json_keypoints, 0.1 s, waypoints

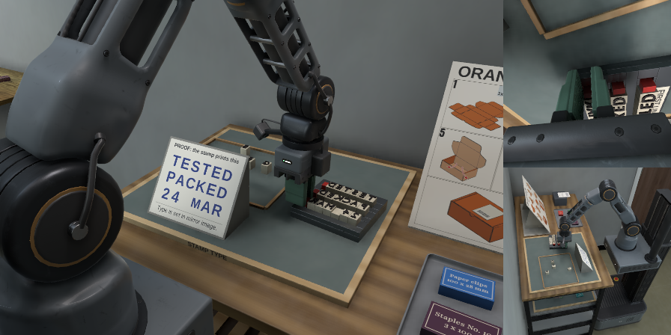R 486 -76 48, -1 0 -100, 100 -9 -1, 13. Base. Camera -141 -353 469, 75 45 -47, 52 -86 0
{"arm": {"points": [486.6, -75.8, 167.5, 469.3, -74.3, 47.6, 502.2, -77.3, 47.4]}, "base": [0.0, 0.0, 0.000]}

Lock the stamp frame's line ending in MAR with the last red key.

{"arm": {"points": [486.6, -75.5, 167.4, 466.2, -74.0, 47.6, 505.2, -77.5, 47.3]}, "base": [0.0, 0.0, 0.001]}
